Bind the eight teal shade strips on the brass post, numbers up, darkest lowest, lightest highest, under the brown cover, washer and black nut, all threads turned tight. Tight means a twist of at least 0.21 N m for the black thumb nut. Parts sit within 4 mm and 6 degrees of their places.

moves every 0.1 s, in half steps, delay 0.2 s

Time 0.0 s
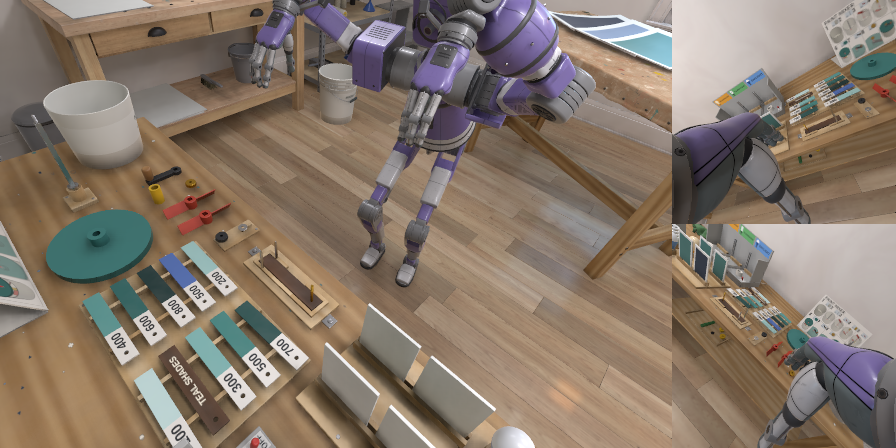C545 R473600477500600500449500414096t515488623i521606624m504606625r487607622e479575569 L547586402500600500551500586096t515512623i521394624m504394625r487393622e623579426

hold
L510500500
L528500501
L555500501
L579500501
L595500502
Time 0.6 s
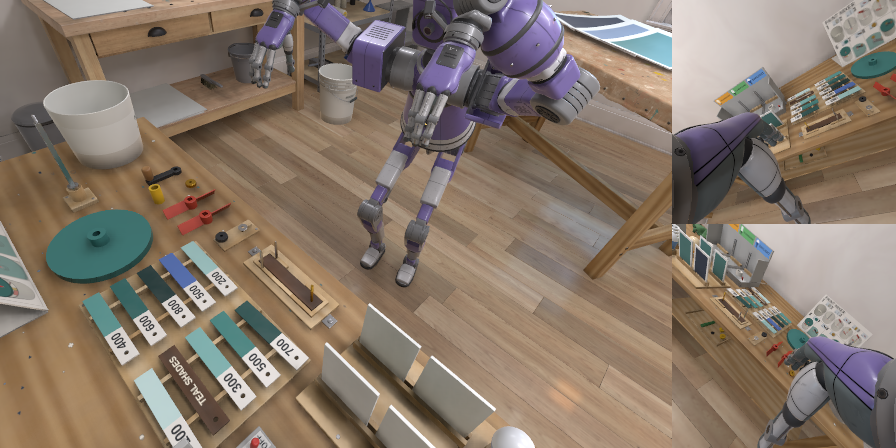C545 R473600477500600500449500414096t515488623i521606624m504606625r487607622e479575569 L551587402500600500551500586096t515512623i521394624m504394625r487393622e625579426

L603500503
L599500502e583516512
L593500501
L579500501
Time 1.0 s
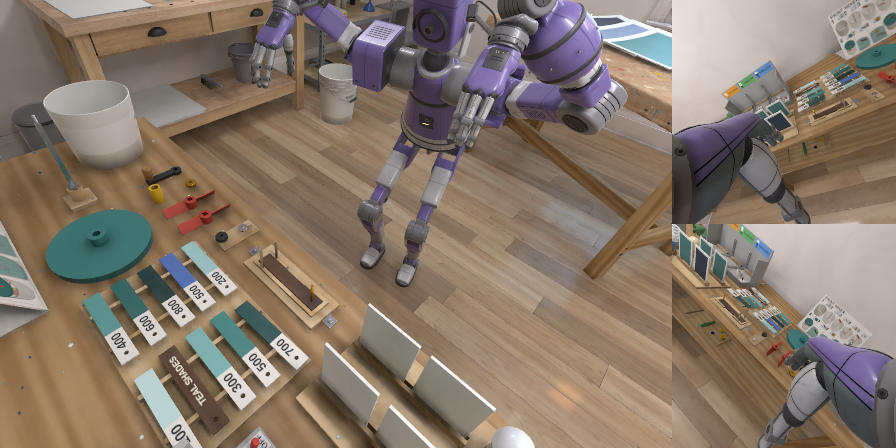C545 R473600477500600500449500414096t515488623i521606624m504606625r487607622e479575569 L572587403500600500551501586096t515512623i521394624m504394625r487393622e642584426

L557498501
L530500501
hold
hold
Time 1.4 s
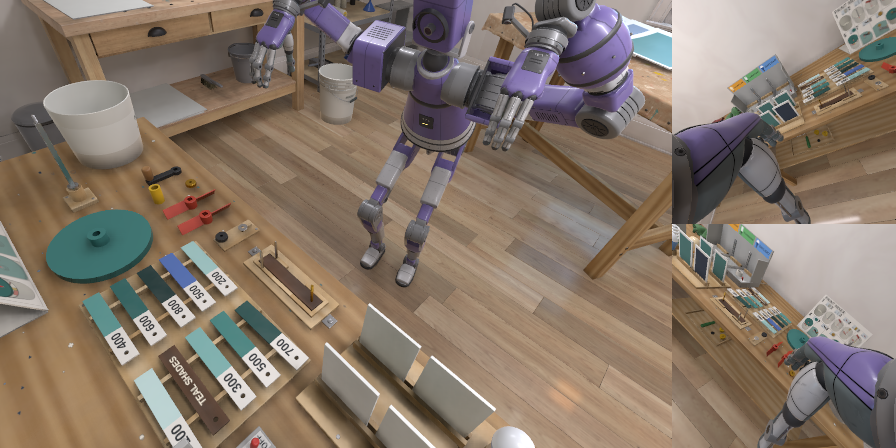C545 R473600477500600500449500414096t515488623i521606624m504606625r487607622e479576569 L587587403500600500551500586096t515512623i521394624m504394625r487393622e655587429

hold
hold
R498498498498498502500
R497494495493496503500
R493492493487494506500e500508512
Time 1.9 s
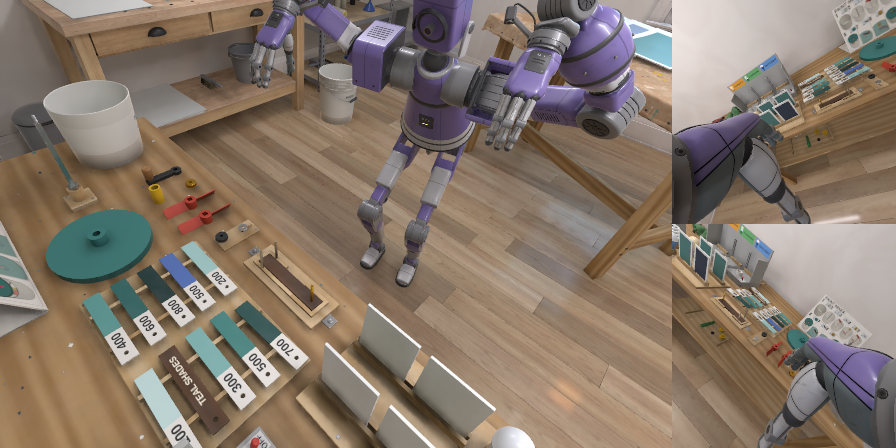C545 R473600477500600500449500414096t515488623i521606624m504606625r487607622e479576569 L587587403500600500551500586096t515512623i521394624m504394625r487393622e656587429

R491488490482492509500e501510518
R492482488480490513500e499516520
R490478486475488516500e498522522
R491472482471486517500e498526526
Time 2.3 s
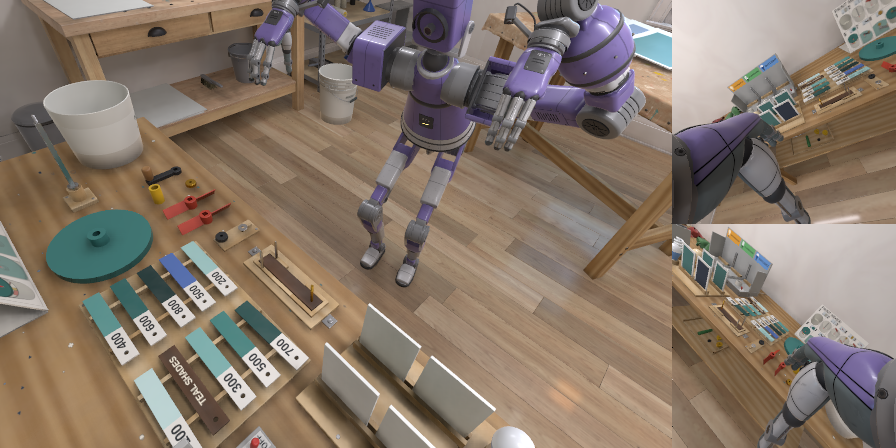C545 R471598475496600491453490412096t515488623i521606624m504606625r487607622e479577571 L587587403500600500551500586096t515512623i521394624m504394625r487393622e656587429

R491466482466482521500e498530526
R493458481461480526500e495536528
R495452481458480532500e496538526
R495444481457480537500e496536522
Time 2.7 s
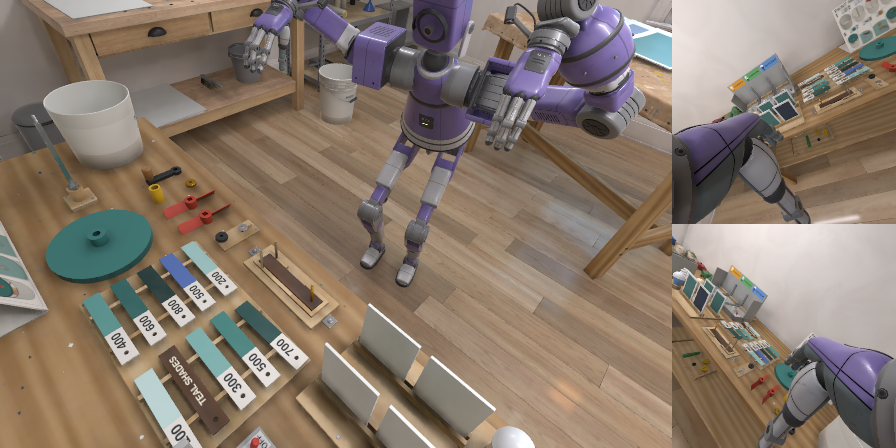C545 R469592470485594469465466413096t515488623i521606624m504606625r487607622e478582576 L587587403500600500551500586096t515512623i521394624m504394625r487393622e656587429

R497438483456478543500e495540517
R496434487455478551500e493544515
R493436493456482556500e494540511
R490436496459486564500e494536509
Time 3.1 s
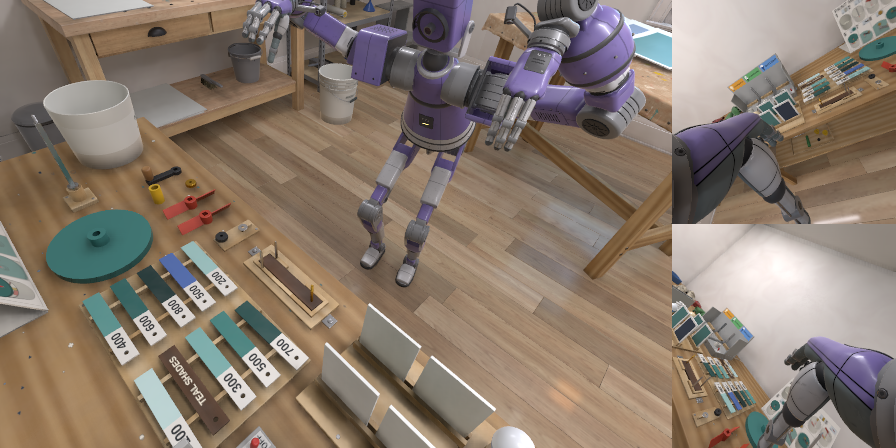C545 R468579465469572438494433426096t515488623i521606624m504606625r487607622e477590581 L587587403500600500551500586096t515512623i521394624m504394625r487393622e656587429

R492446501464488571500e495530503
R493458503471492574500e495528503
R497472506476494581500e494526497
R505484507481496590500e494526497
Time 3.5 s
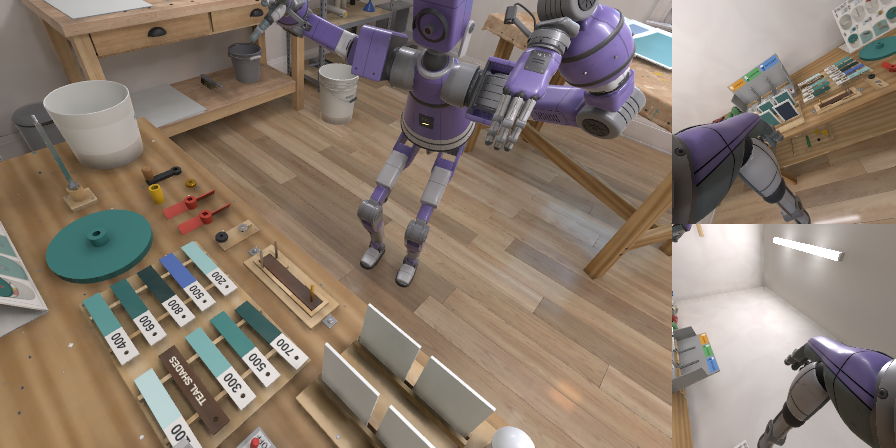C545 R465564463453530417537422450096t515488623i521606624m504606625r487607622e476598583 L587587403500600500551500586096t515512623i521394624m504394625r487393622e656587429

R517494507483498599500e494526497
R530506505484500605500e491528490
R540512505483500615500e490532488
R552520503479500626500e489534482
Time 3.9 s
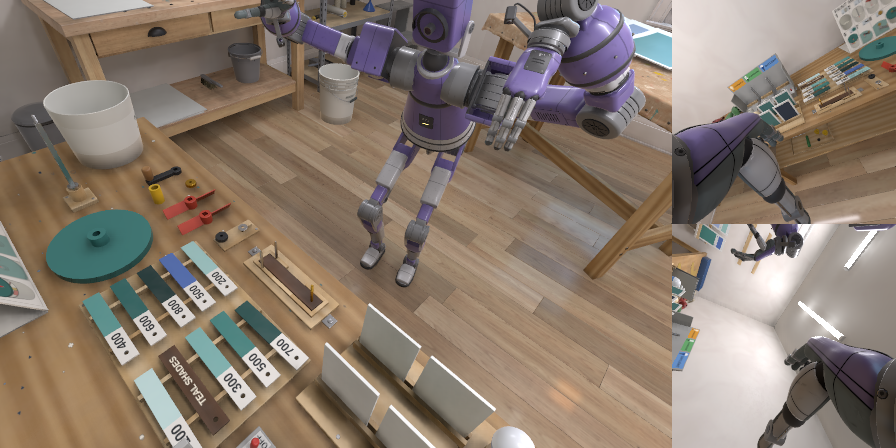C545 R468558465454477415586465463096t515488623i521606624m504606625r487607622e474605582 L587587403500600500551500586096t515512623i521394624m504394625r487393622e656587429

R563530500474500633500e488532478 Le502498502
R571536500469498637500e485530471
R574544496467494636500e483524467
R566558491468490632500e484518463
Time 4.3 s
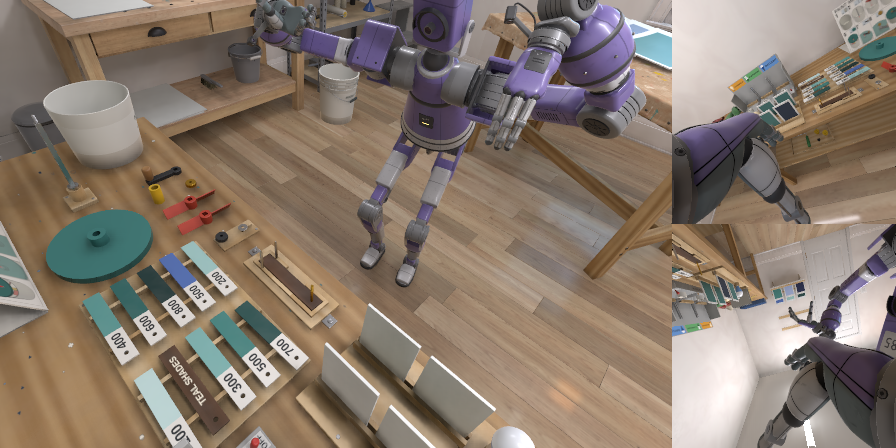C545 R479560465491438422586536463096t515488623i521606624m504606625r487607622e472611579 L587586403500600500551500586096t515512623i521394624m504394625r487393622e656587429

R561568490466486632500e485514459
R547576488471482627500e485508455
R535582488475478624500e486504451
R518582487480474618500e488496453
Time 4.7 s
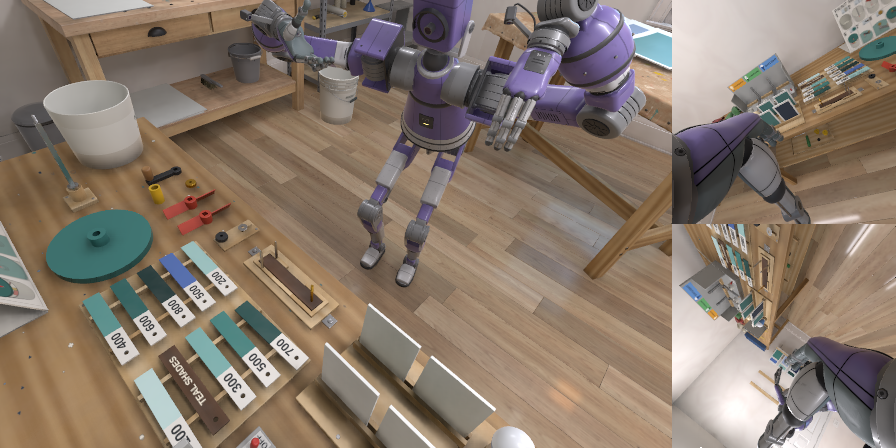C545 R497573465561447441522583449096t515488623i521606624m504606625r487607622e469615571 L587587403500600500551500586096t515512623i521394624m504394625r487393622e656587429

R502578486485472613500e490488454
R488570488490472606500e492480460
R475562490495472603500e494478463
R464552494500472595500e494482461
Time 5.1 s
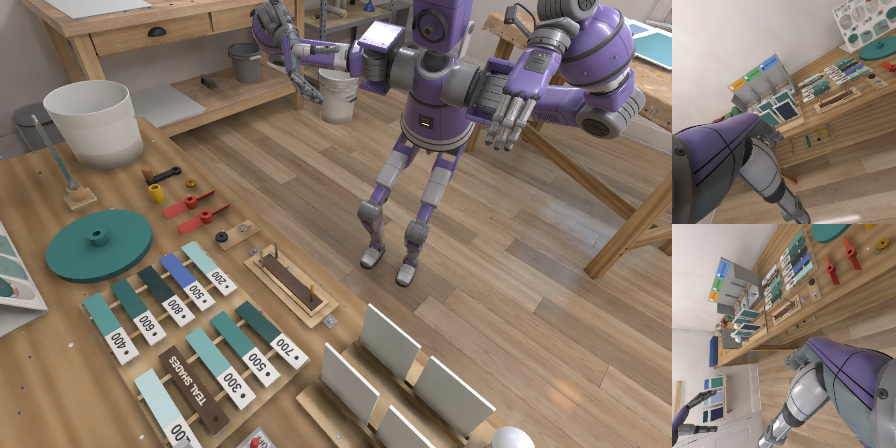C545 R503593462591512460463565434096t515488623i521606624m504606625r487607622e466615561 L587586403500600500551500586096t515512623i521394624m504394625r487393622e656587429

R458538497504474586500e496482463
R454526498507478578500e497478467
R451514500510480573500e500472476
R453506502511484565500
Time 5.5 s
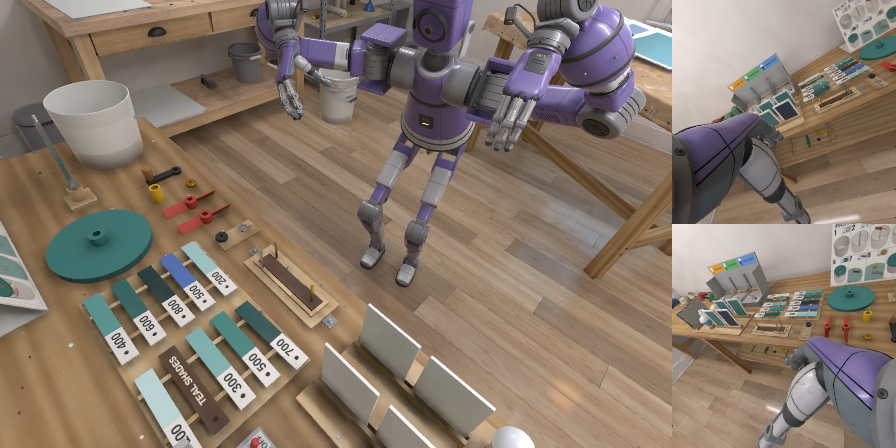C545 R495607462567571478443529423096t515488623i521606624m504606625r487607622e465610552 L587587403500600500551500586096t515512623i521394624m504394625r487393622e656587429

R457498505513486557500
R463498506512488547500
R469492505512492538500
R477490506510494528500
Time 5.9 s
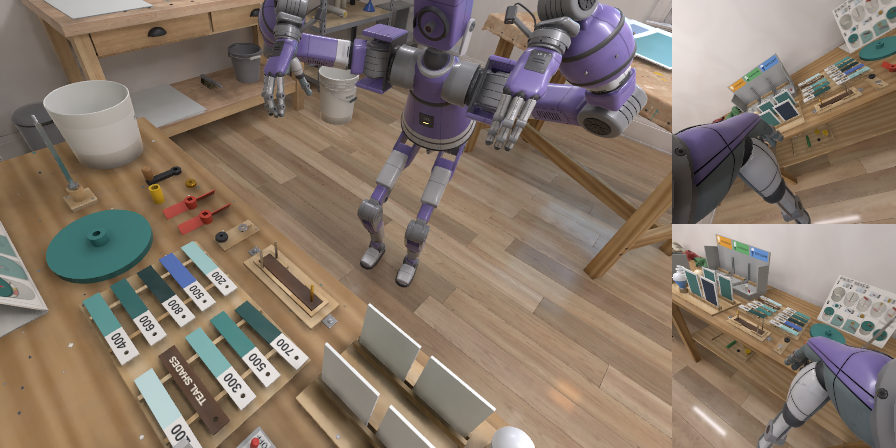C545 R483610463526596491445507417096t515488623i521606624m504606625r487607622e466605547 L587587403500600500551500586096t515512623i521394624m504394625r487393622e657587429

R481492505507496521500e503484496 Le500500502
R487496504506498515500
R493496503
hold
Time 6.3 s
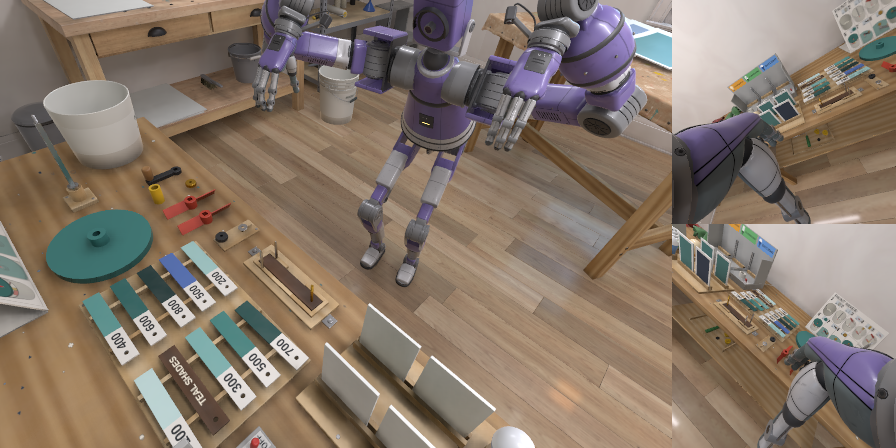C545 R476608464503600499449501414096t515488623i521606624m504606625r487607622e466602544 L587587403500600500551500586096t515512623i521394624m504394625r487393622e657587429

hold
hold
B501501500
B506504498
B514508495
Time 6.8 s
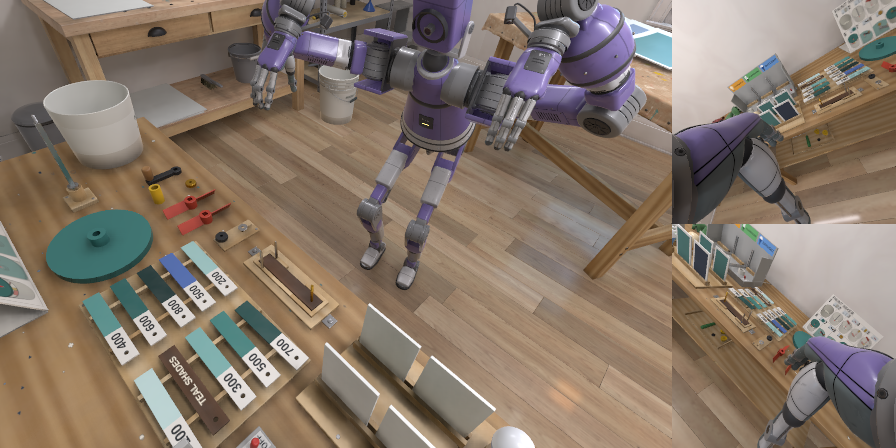C545 R475608464500600500449500414096t515488623i521606624m504606625r487607622e466601544 L587586403500600500551500586096t515512623i521394624m504394625r487393622e657587429

B522513492
B529517490
B536522488
B542525486
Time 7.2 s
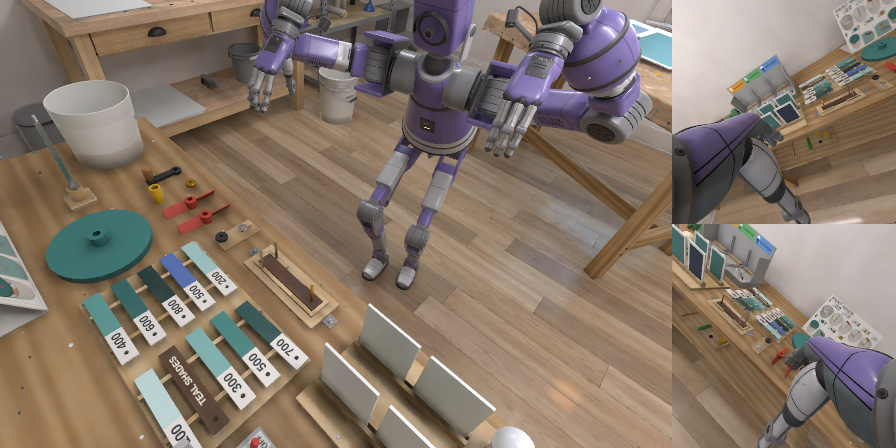C545 R473608457500600500447500415096t515488623i521606624m504606625r487607622e466601537 L584586393500600500553500585096t515512623i521394624m504394625r487393622e654587418

B547528485
B552531483
B556533481
B558534480
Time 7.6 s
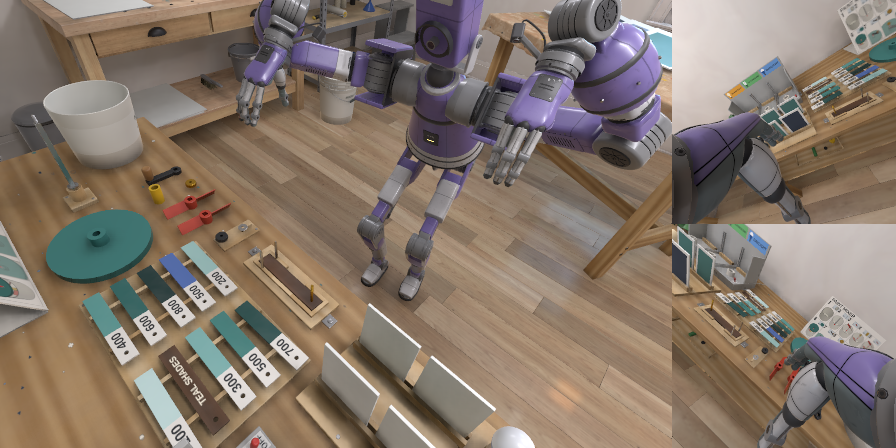C545 R470608442500600500444500417096t515488623i521606624m504606625r487607622e466601525 L578586374500600500556500583096t515512623i521394624m504394625r487393622e650587400

B558534481
B558534481
B559535480
B558534480
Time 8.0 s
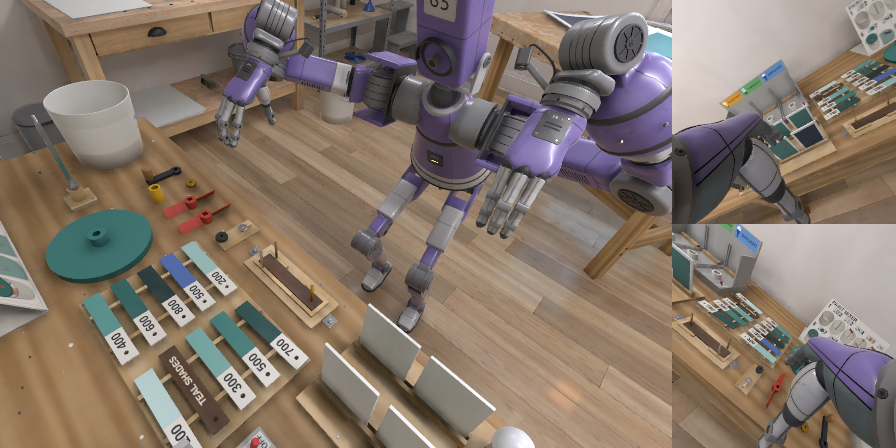C545 R464608420500600500439500421096t515488623i521606624m504606625r487607622e465601503 L568587346500600500561500579096t515512623i521394624m504394625r487393622e641587367

B556533481
B552530483
B547528485
B541525486
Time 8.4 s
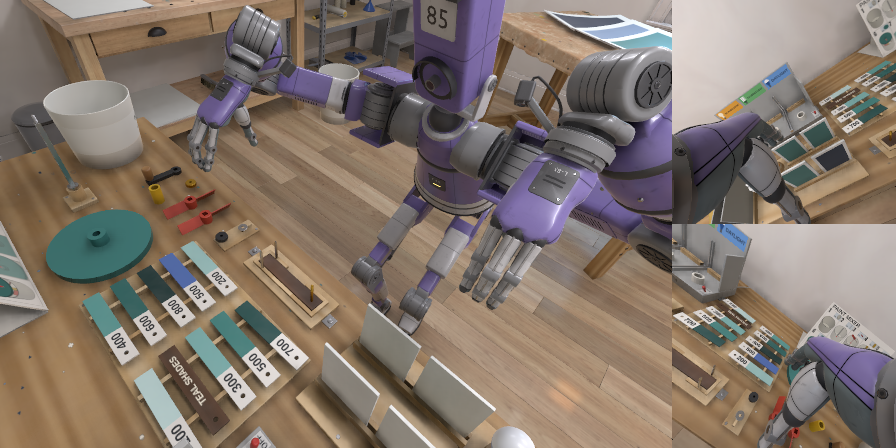C545 R456608398501600500434500425096t515488623i521606624m504606625r487607622e462601481 L556587318500600500565500576096t515512623i521394624m504394625r487393622e630587335

B536522487
B530518490
B523513493
B516509495
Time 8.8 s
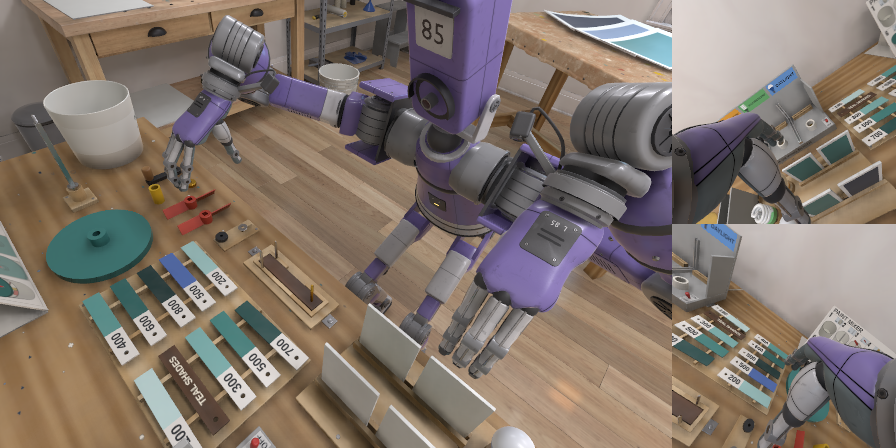C545 R451608384501600500431500427096t515488623i521606624m504606625r487607622e459601465 L546587300500600500569500573096t515512623i521394624m504394625r487393622e621587312

B507505497
hold
R502498502500500502500
hold
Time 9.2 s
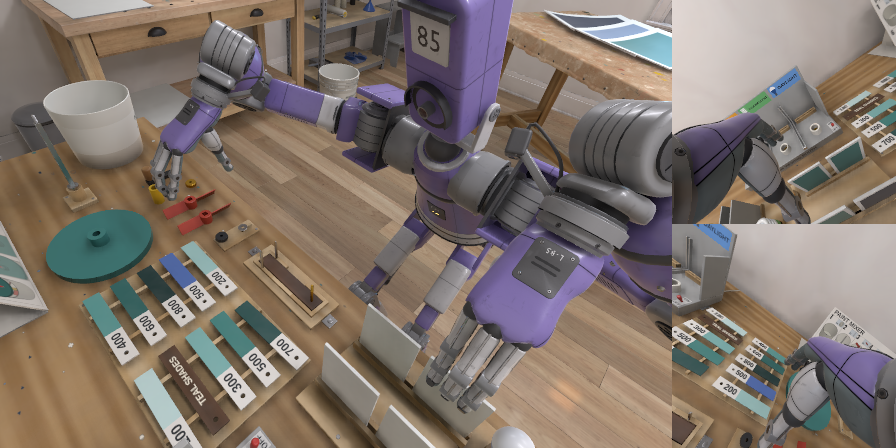C545 R448608379501600500430501428096t515488623i521606624m504606625r487607622e458601459 L543587293500600500570500572096t515512623i521394624m504394625r487393622e617587303

hold
hold
hold
hold
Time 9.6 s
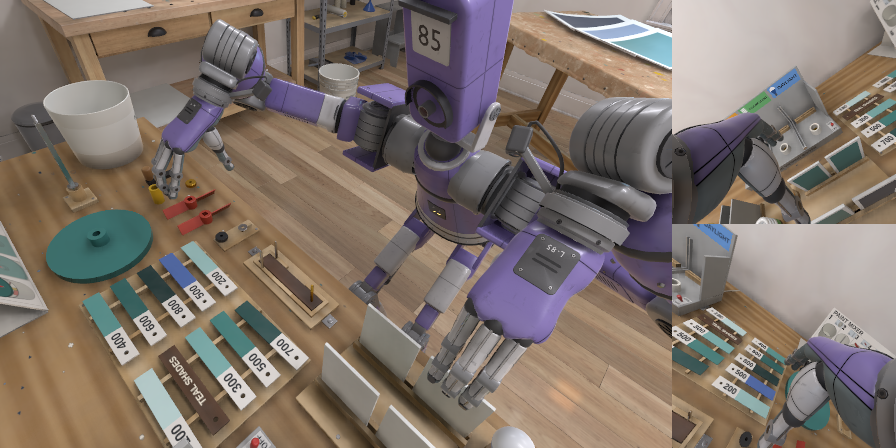C545 R449608380500600500430500428096t515488623i521606624m504606625r487607622e458601459 L543587294500600500569500572096t515512623i521394624m504394625r487393622e617587304

hold
Ri501500500r500489501
Ri502500500m501500500r500458494
Rm502500500r502436467
Ri502500500m502500500r503448447
Rr502476456
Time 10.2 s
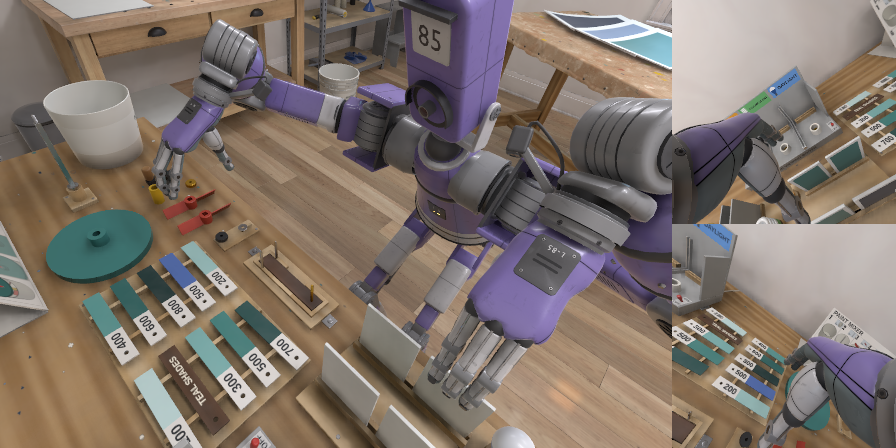C545 R449608380500600500430500428096t515488623i522605624m504606625r487579621e458601459 L543587294500600500569500572096t515512623i521394624m504394625r487393622e617587303

Rr501496478
Rr500499493
Ri500498501m500499500r500500495
R495508493t500506501i500491501m500494500
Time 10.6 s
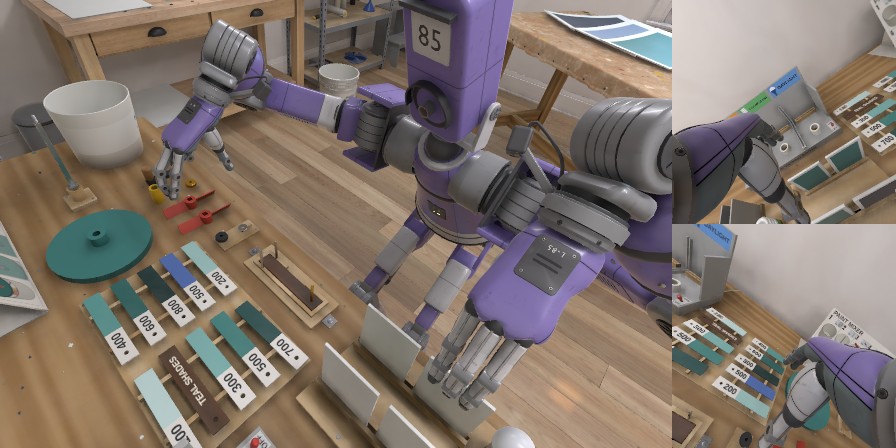C545 R449608380500600500430500428096t515488623i524605624m506606625r490540571e458601459 L543587294500600500569500572096t515512623i521394624m504394625r487393622e617587303

R489522482t500511501i500486501m500488500
R478542464t500511501i500488500m500488500
R466562450t500512500i500490499m500488500
R460574438t500513500i500489500m500488500
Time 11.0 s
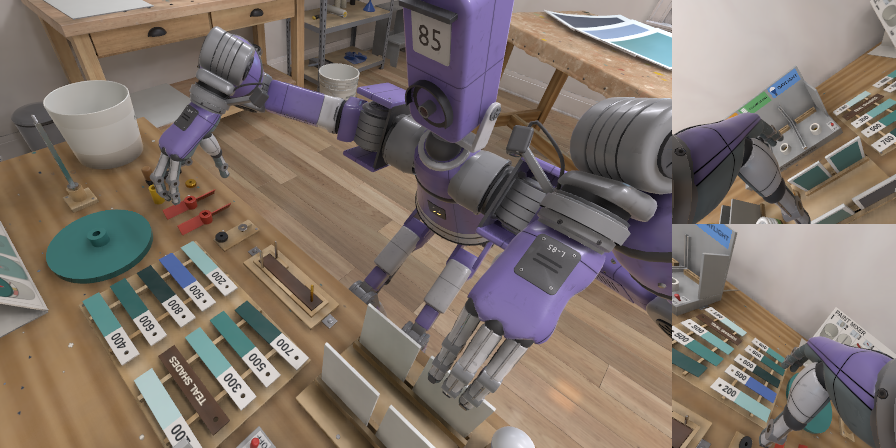C545 R447611377500600500430500428085t515496624i524594626m506598625r490540567e458602458 L543587294500600500569500572096t515512623i521394624m504394625r487393622e617587303

R458578436498500502500t500513500i500488500m500488500
R458580434t500513500i500487500m500488500
R457580432t500511500i500488500m500488500
R460580438498500502500t500510500i500488500m500488500
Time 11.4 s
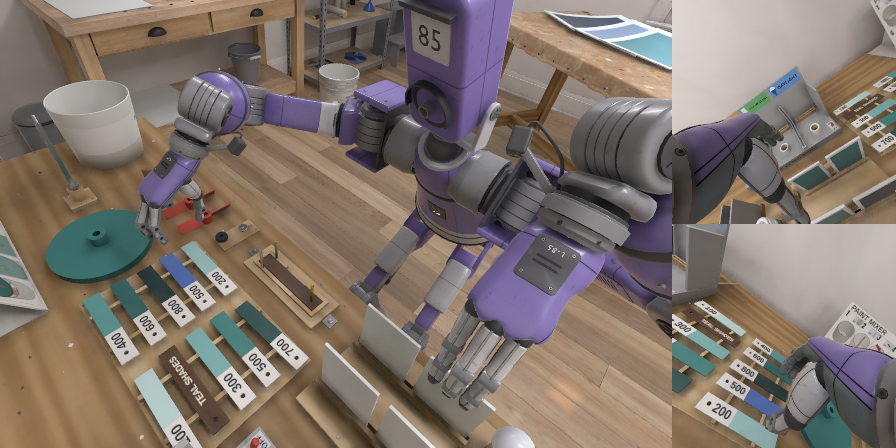C545 R438627363500600500430500428056t515510624i524580625m506583625r490540567e456608452 L543587294500600500569500572096t515512623i521394624m504394625r487393622e617587303

R465584445t500509500i500488500m500488500
R477570466497498504500t500509500i500488500m500488500
R490556484t500510500i500495500m500488500
R498534498t500510500i500495500m500495500
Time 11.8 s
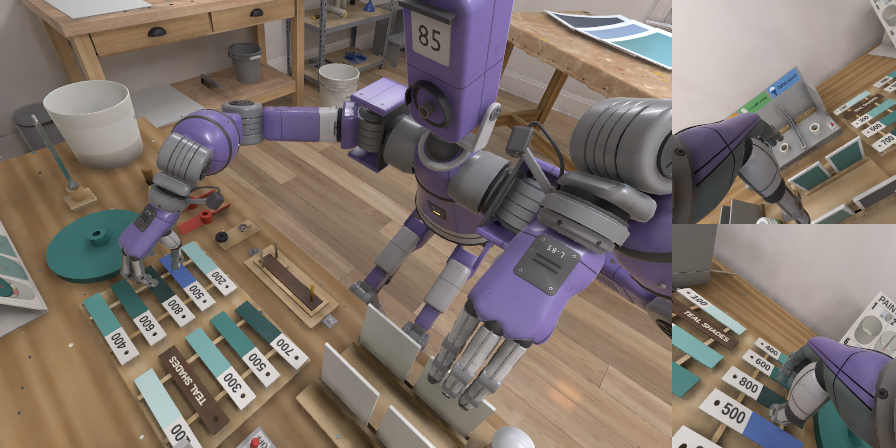C545 R430644351499600499431499428030t515522624i524565625m506569625r490540567e456615442 L543587294500600500569500572096t515512623i521394624m504394625r487393622e617587303

Rt500507500i500499500m500498500
Rt501508497i499492498m500495497r500500498
Rt500501500i500498500m500497500r500500499
Rt500504499i500498499m500498499
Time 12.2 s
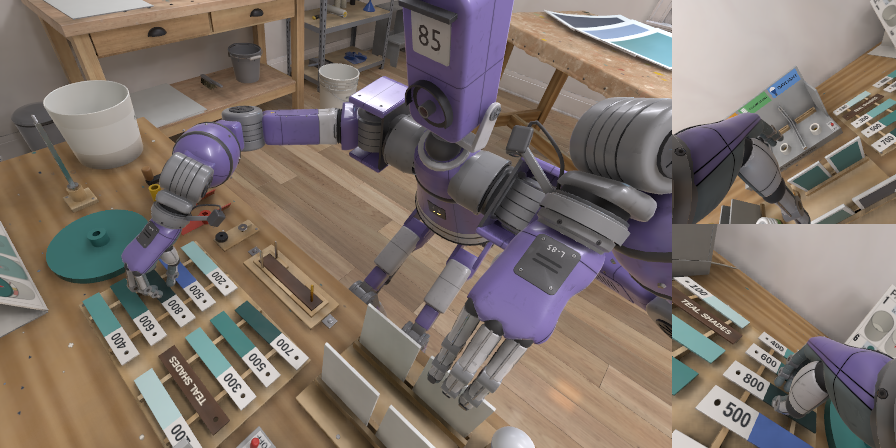C545 R430650350498600499431498428013t515533624i524560626m506561626r490540566e456619442 L543587294500600500569500572096t515512623i521394624m504394625r487393622e617587303

Rt501512496i499496498m500496498r500500498
Rt500499500i500501500m500501500r500500501
Rt500504499i499498500m500497500r500500499
Rt499493503i501504502m500503502r500500502
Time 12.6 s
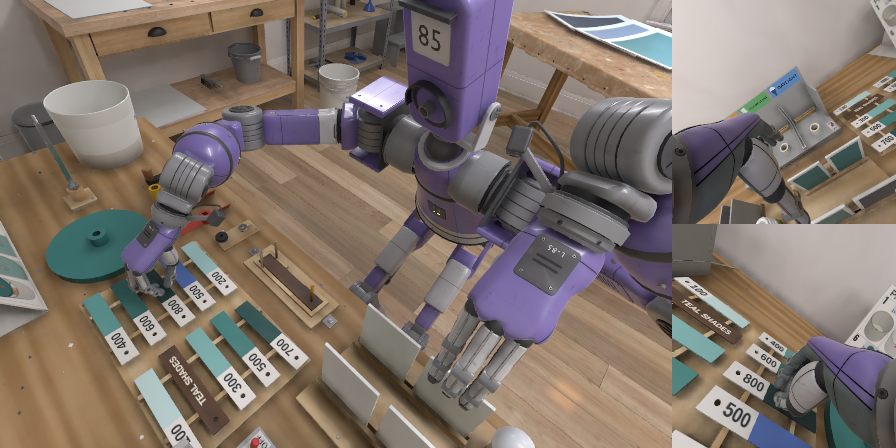C545 R430650350498600498431498428000t516541622i523555624m506556623r490540564e456619442 L543587294500600500569500572096t515512623i521394624m504394625r487393622e617587303

Rt500502500i500499500m500499500r501500500
Rt499496502i501503501m500502501r500500501
hold
R498504500
R498508498t500499500
R498510498
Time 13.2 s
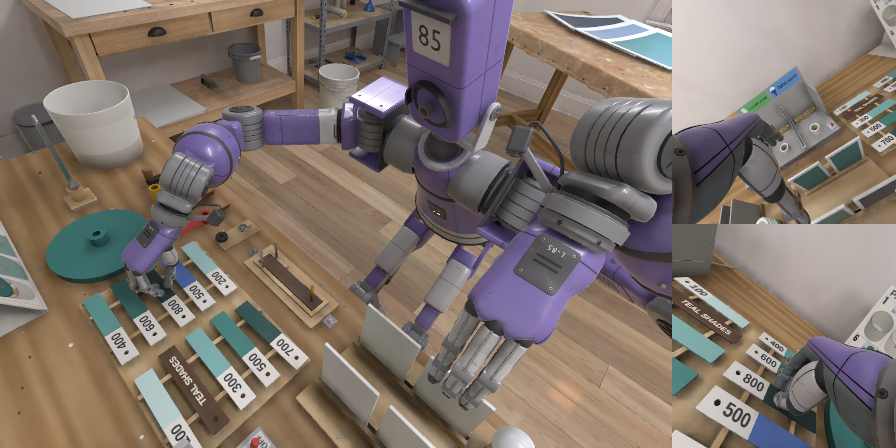C545 R430650350498600498431498428006t515536624i524558625m506557625r490540566e456619442 L543587294500600500569500572096t515512623i521394624m504394625r487393622e617587303

R498510500
R498508500
R500508500
R500508500
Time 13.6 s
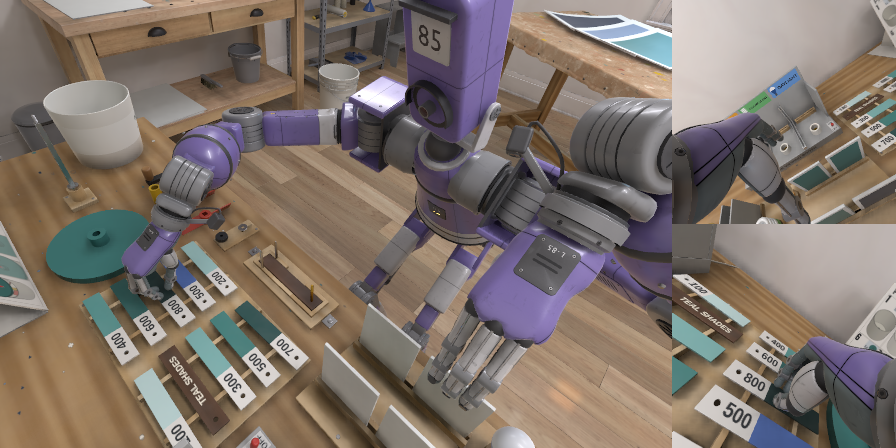C545 R429652350498600498431498428008t515535624i524558626m506558625r490540566e456619442 L543587294500600500569500572096t515512623i521394624m504394625r487393622e617587303

R500508500
R500506500
R500500500
hold
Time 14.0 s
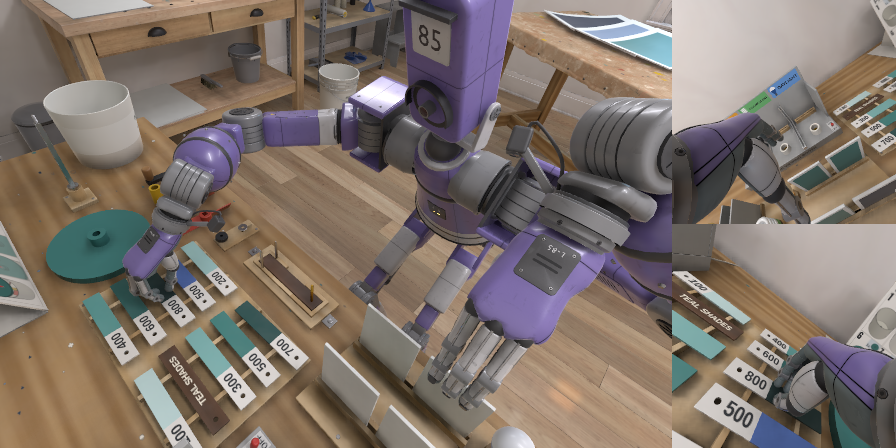C545 R429654350498600498431498428008t515536624i524558626m506558625r490540566e456620442 L543587294500600500569500572096t515512623i521394624m504394625r487393622e617587303

R500500500
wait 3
R500498500
R500496500
hold
hold
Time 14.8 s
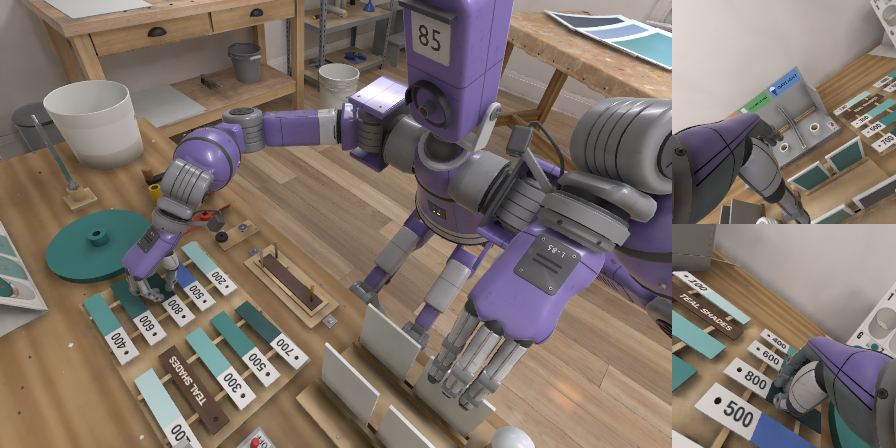C545 R429653350498600498431498428008t515536624i524558626m506558625r490540566e456620442 L543587294500600500569500572096t515512623i521394624m504394625r487393622e617587303

hold
Rt500494500i500505500m500506500
Rt500489500i500511500m500512500
Rt500489500i500511500
Rm500507500
hold
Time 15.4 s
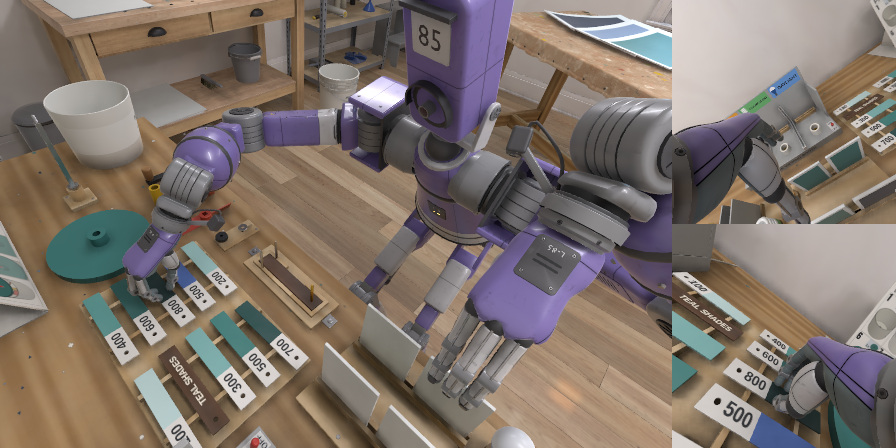C545 R429653350498600498431498428022t515529624i524565626m506566625r490540566e456620442 L543587294500600500569500572096t515512623i521394624m504394625r487393622e617587303

hold
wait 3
R500502502
R500506502
R500514500
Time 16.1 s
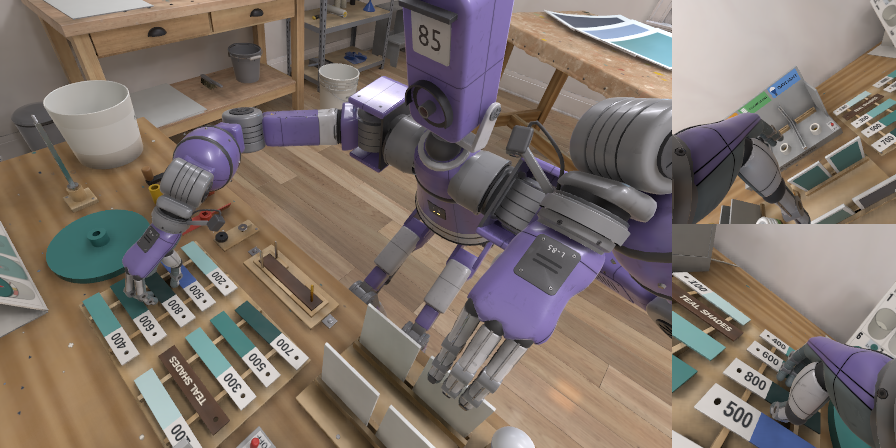C545 R429653350498600498431498428031t515524624i524570626m506570625r490540566e456620442 L543587294500600500569500572096t515512623i521394624m504394625r487393622e617587303

R500516500
R500512500
hold
hold
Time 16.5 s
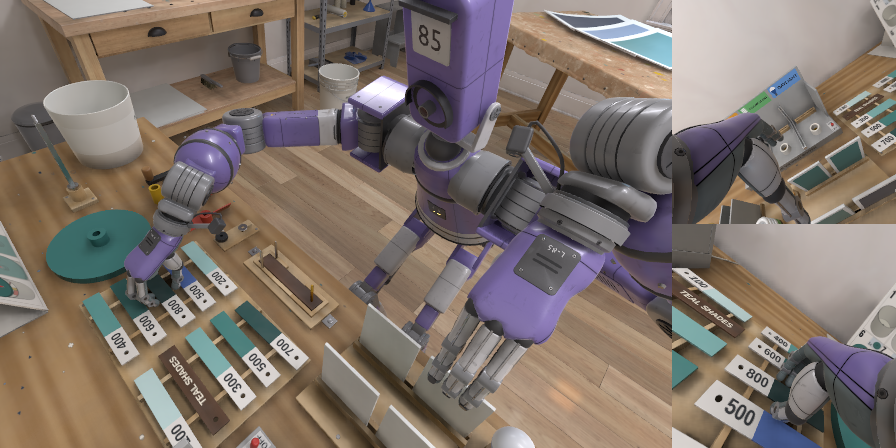C545 R429655350498600499431498428031t515524624i524570626m506570625r490540566e456621442 L543587294500600500569500572096t515512623i521394624m504394625r487393622e617587303

R500500500
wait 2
Rt500505500i500494500m500495500
hold
Rt500505500i500494500m500495500
Ri499498499m500499499
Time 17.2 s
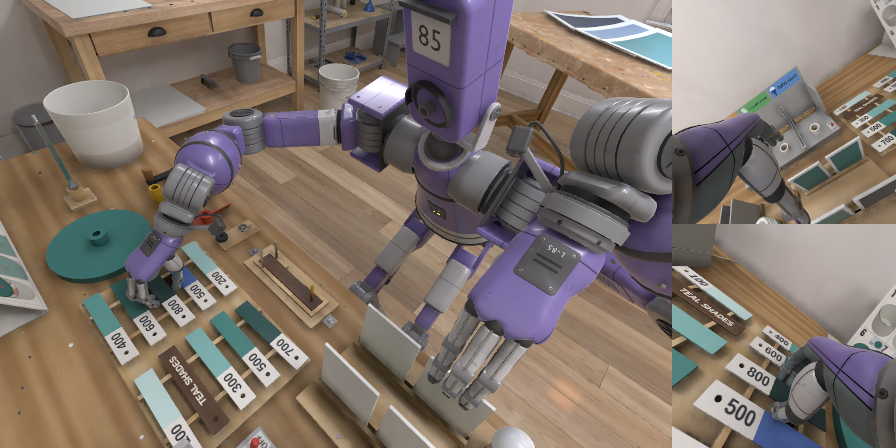C545 R429656350498600498431498428030t515524624i524569626m506569625r490540566e456621443 L543587294500600500569500572096t515512623i521394624m504394625r487393622e617587303

Rt501511497i499496498m500497498r500500498
Rt502518495i499493497m500494497r500500497
R500490500t502518495i499492498m500493498
R500470500i499490498m500492497r500500497
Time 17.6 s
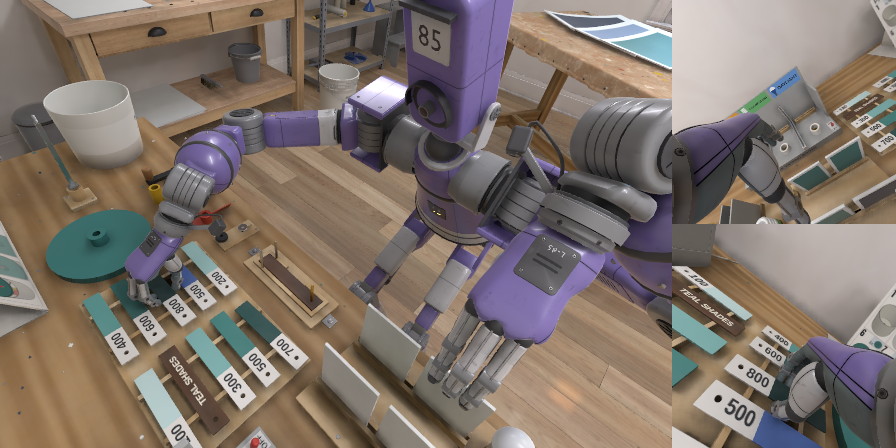C545 R429656350498600498431498428027t515525625i524567625m506567625r490540566e456621443 L543587294500600500569500572096t515512623i521394624m504394625r487393622e617587303

R518452503500502500500r500500497
R547444508
R575448515r500501497
R594468518
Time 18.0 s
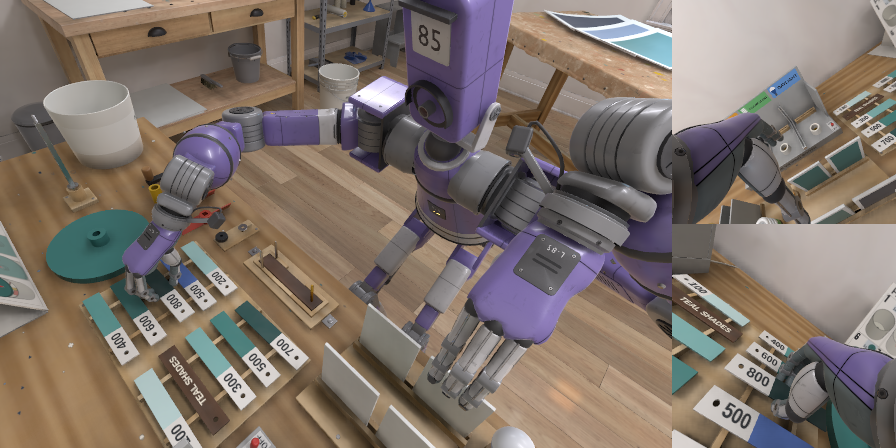C545 R431650350498600498431498428025t515527624i524567626m507567625r490540562e456619442 L543587294500600500569500572096t515512623i521394624m504394625r487393622e617587303

R606480520500502498500
R610486522500502498500r500501497
R610486522
R612488521
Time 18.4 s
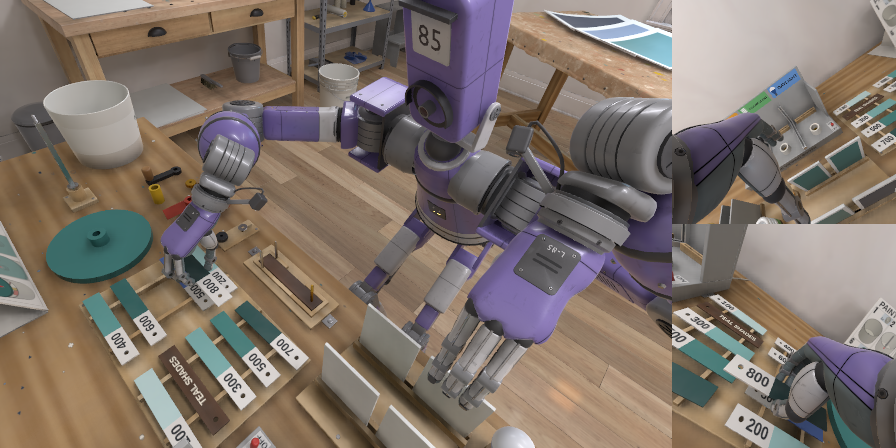C545 R450642354498600498430497429025t515527624i524567626m507567625r490541559e456616444 L543587294500600500569500572096t515512623i521394624m504394625r487393622e617587303

R610494521
R604502520502502498500
R588508517e503482460
R563510511e503474472
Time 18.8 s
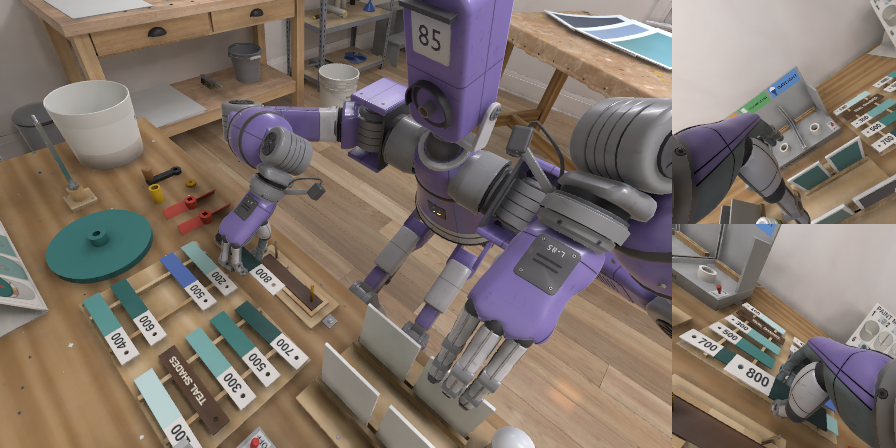C545 R477640359498600498429497429025t515527624i524567626m507567625r490542556e456614438 L543587294500600500569500572096t515512623i521394624m504394625r487393622e617587303

R537508506500500498500e503480484
Re501490496
hold
R500500500
